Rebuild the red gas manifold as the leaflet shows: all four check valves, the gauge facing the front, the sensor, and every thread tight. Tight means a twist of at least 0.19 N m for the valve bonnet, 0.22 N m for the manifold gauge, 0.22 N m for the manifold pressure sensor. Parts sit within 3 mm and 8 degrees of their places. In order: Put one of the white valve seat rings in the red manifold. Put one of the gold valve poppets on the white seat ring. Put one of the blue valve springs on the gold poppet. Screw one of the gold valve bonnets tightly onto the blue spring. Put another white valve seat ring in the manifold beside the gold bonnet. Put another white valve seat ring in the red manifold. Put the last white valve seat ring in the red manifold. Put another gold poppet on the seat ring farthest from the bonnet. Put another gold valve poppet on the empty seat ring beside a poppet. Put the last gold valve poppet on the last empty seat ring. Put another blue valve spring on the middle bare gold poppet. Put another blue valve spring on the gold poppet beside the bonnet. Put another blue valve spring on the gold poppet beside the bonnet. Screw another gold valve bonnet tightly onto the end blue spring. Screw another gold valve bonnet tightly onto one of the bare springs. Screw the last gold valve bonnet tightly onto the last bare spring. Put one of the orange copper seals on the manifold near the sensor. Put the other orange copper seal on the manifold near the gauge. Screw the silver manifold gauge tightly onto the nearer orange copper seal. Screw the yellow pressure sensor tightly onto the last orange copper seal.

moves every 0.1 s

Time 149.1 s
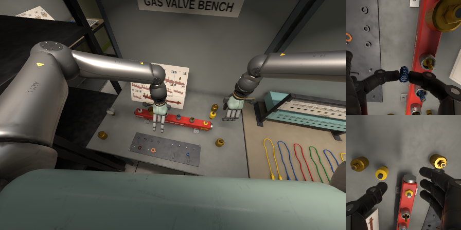C557 R581643349499600500496500400055t500463644i523535646m500536647r477536647e621533299 L485653350500600499520501598011t500516628i523413641m500488630r477412640e424549327 E502557

L506496537
L502498520
hold
hold
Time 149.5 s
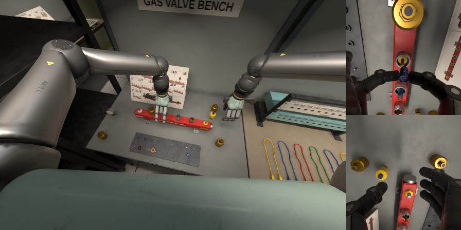C557 R581643349499600500496500400055t500463644i523535646m500536647r477536647e620533298 L486653360500600499520501598010t500516628i523413641m500488630r477412640e429549328 E502557

L499499498
hold
L500503498
L501507496
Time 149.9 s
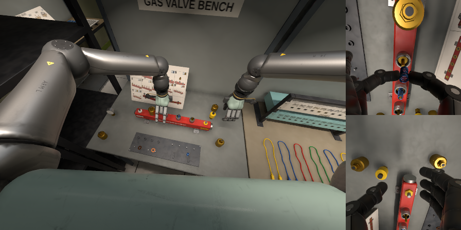C557 R581643349499600500496500400055t500463644i523535646m500536647r477536647e621533299 L487653360500600500520500598010t500516628i523413641m500488630r477412640e429549328 E502557

L500509496
L499510497
L499511498
L499511499
